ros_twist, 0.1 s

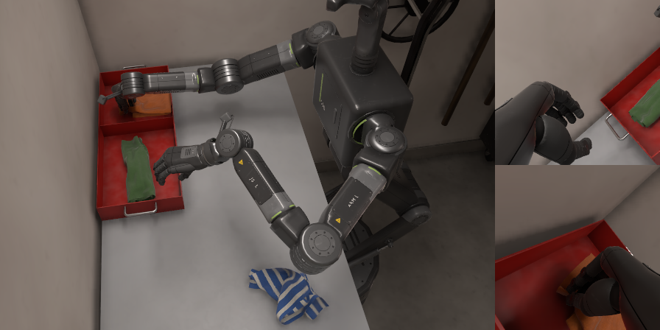R 674 -385 34, 2 -5 -100, 36 -93 6, 0, tips 15 37 126, 22 50 126, 3 51 127, -13 47 122, -28 49 109. L 547 108 241, 33 -9 -94, -90 26 -34, 30, tips 15 -24 124, 21 -69 125, 4 -69 125, -12 -70 122, -27 -72 109. Base. Camera 538 880 1234, -15 -60 -79, -97 24 0

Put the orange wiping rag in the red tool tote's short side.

right_twist: {linear: {x: -0.024, y: -0.005, z: 0.057}, angular: {x: -0.06, y: -0.02, z: 0.06}}
right_gripper: {position: 0.000}
right_thumb: {thumb_x: 0.000, thumb_y: 0.000, thumb_z: 0.000}
right_index: {index_x: 0.000, index_y: 0.000, index_z: 0.000}
right_middle: {middle_x: 0.000, middle_y: 0.000, middle_z: 0.000}
right_ring: {ring_x: 0.000, ring_y: 0.000, ring_z: 0.000}
right_little: {little_x: 0.000, little_y: 0.000, little_z: 0.000}
left_twist: {linear: {x: 0.000, y: 0.000, z: 0.000}, angular: {x: 0.00, y: 0.00, z: 0.00}}
left_gripper: {position: 0.031}
left_thumb: {thumb_x: 0.000, thumb_y: 0.000, thumb_z: 0.000}
left_index: {index_x: 0.000, index_y: 0.000, index_z: 0.000}
left_middle: {middle_x: 0.000, middle_y: 0.000, middle_z: 0.000}
left_ring: {ring_x: 0.000, ring_y: 0.000, ring_z: 0.000}
left_little: {little_x: 0.000, little_y: 0.000, little_z: 0.000}
cmd_vel: {linear: {x: 0.000, y: 0.000}, angular: {z: 0.00}}
